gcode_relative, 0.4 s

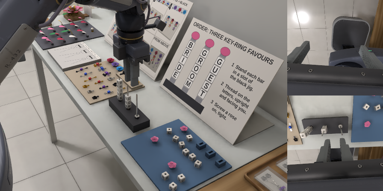R 527 55 152, 0 1 -100, 14 -99 -1, 20. L 261 217 230, 0 0 -100, 0 -100 0, 110. Base. Camera 230 -654 615, 35 75 -56, 91 -42 0

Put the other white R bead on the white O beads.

T1 G91 G1 X-5.5 Y-80.3 Z-33.2
T2 G91 G1 X0.1 Y-0.4 Z0.0
